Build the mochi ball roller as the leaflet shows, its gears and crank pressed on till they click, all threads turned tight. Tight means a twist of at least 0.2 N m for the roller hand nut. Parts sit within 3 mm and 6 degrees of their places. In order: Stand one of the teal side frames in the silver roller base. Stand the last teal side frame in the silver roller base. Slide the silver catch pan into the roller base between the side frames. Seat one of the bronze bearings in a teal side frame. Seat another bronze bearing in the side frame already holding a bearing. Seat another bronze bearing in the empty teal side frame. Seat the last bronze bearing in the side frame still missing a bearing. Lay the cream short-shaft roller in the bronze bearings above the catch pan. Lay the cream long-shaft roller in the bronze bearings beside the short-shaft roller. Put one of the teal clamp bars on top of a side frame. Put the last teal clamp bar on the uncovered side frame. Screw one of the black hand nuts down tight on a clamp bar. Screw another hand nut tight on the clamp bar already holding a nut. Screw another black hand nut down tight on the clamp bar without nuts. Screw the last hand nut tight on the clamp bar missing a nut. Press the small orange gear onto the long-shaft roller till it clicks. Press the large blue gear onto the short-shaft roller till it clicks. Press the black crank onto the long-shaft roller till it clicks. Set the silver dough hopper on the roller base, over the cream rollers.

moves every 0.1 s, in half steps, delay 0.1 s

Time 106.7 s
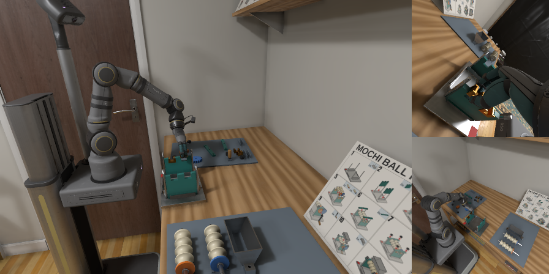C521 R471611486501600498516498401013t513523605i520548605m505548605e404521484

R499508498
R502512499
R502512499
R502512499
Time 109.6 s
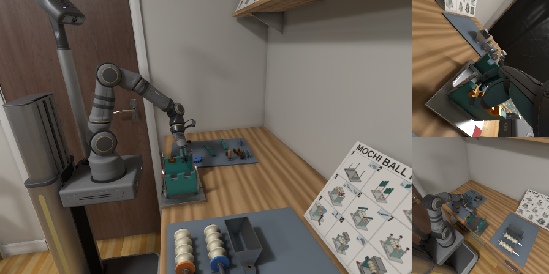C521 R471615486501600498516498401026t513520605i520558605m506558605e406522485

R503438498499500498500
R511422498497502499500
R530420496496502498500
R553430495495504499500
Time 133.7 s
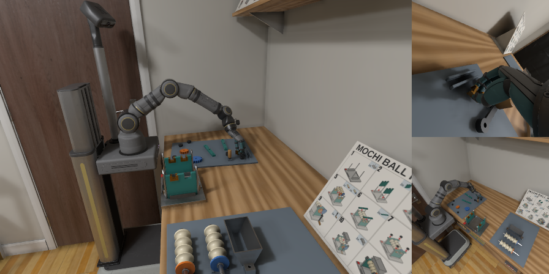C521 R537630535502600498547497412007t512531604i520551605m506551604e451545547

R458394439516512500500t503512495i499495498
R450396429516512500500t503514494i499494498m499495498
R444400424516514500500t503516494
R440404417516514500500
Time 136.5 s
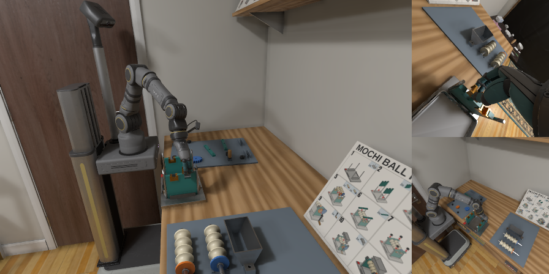C521 R477608448496598522519522404008t513531604i520552605m505551604e424528519

R502498499511500496500
R502500499516500495500
R502500499518500494500
R503500498518500494500
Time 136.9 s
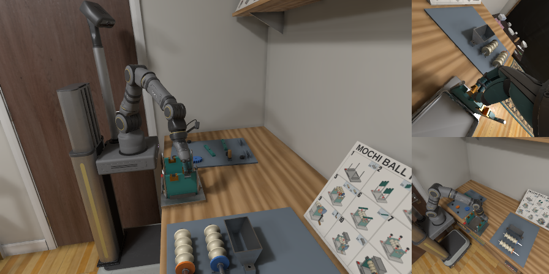C521 R477608448499596529520528406008t513531604i520552605m505551604e424528516

R503500498518500494500
R502498496518500494500
R502500499518500494500
R502502499513500495500
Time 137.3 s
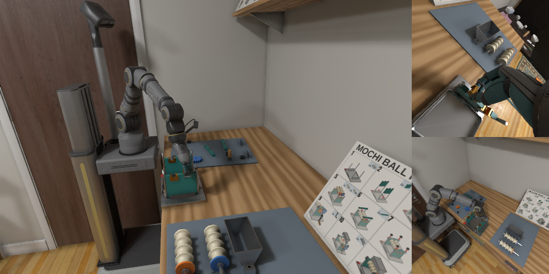C521 R478607448502592539521538410008t513531604i520552605m505551604e425530513

R500508500
R501510502
hold
R500502504
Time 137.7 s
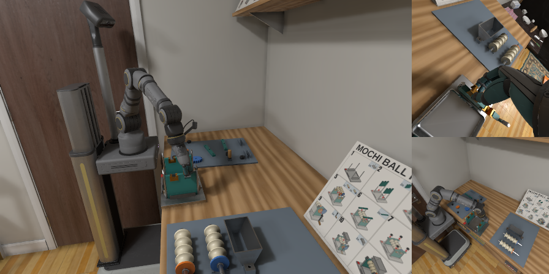C521 R478609448504590543522541411008t513531604i520552605m505551604e425531511

hold
R499500505493500500500
R500500507480500498500
R499500510469500495500
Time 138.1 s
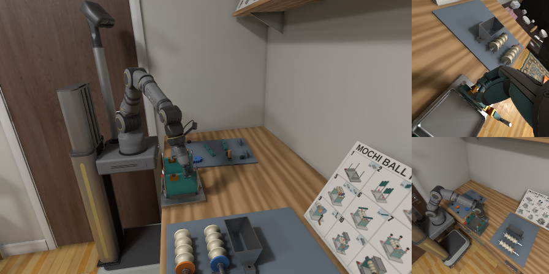C521 R477609449504591541522539410008t513531604i520552605m505551604e424529513

R499500510461500492500
R498502508466500494500t502512495
R502504508476498495500t502513495
R505506504t502514494i499494498m499496498
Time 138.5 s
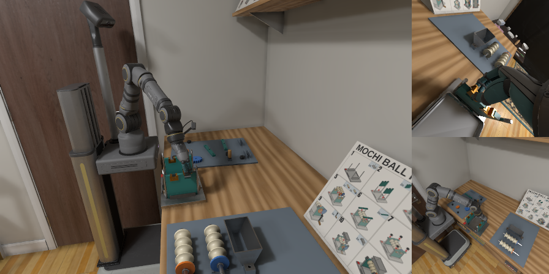C521 R477609449508598520523518404008t513531604i520552605m505551605e421526520

R504504500495500499500t502512495i500495499m499496499
R502502499t503512495
R500504500t504514494i499494498
R500506500t504516494m500495498
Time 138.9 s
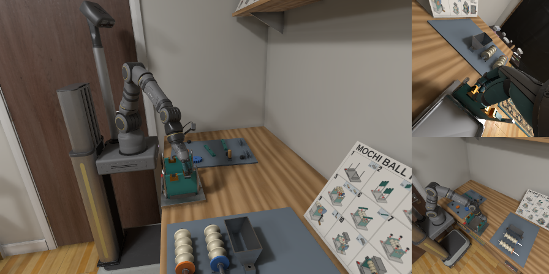C521 R477610449509598517523514404008t512531604i520551605m505551605e421525521

R500510500t504517493i499493498m500494498
R503512501t503514494i499494498m500495498
R503512501t503512496i500496499m500497499
R503512501
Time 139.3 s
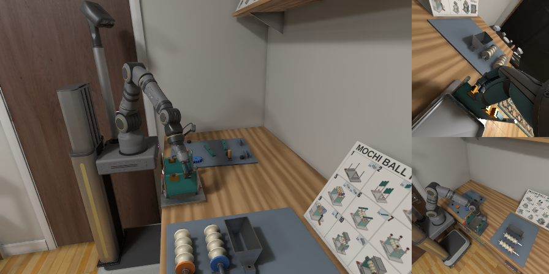C521 R477612450508598517523515404008t513531604i520552605m505551605e422526521

R501514502
R501512502t503513495i499495498m500496499
Rt503514494i499494498m500495498
R502502499t503511496i499495499m500496499
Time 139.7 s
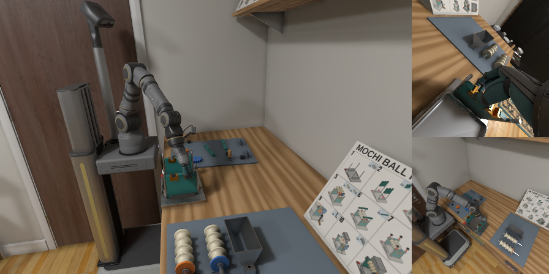C521 R477614450509598517523514404008t513531604i520552605m505551605e422526520

Rt503513495i499494499
Rt503515494i499493498m499495498
Rt503516493i499492497m499494497
Rt502509497i499496499m500497499
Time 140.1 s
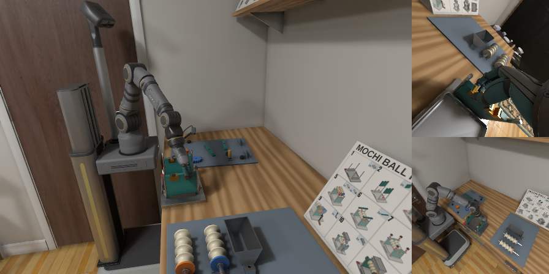C521 R477614450509598517523515404008t513531604i520552605m505551605e422526520

Rt500501500i500501500m501500500
Rt500499500m501501500
Rt500498500i500502500m500502500
Rt500497500i500503500m500503500
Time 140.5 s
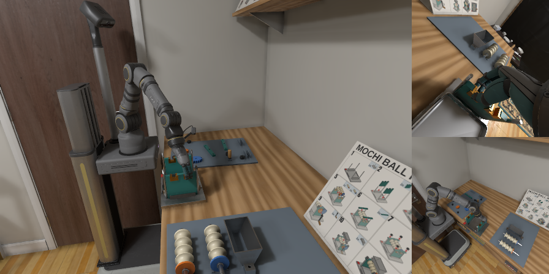C521 R477614449509598517523515404009t513530604i520553605m506552605e422526520

Rt500497500i500503500m500504500
Rt500491500i500505500m500506500
Rt500489500i500503500m500504501
Rt500489501
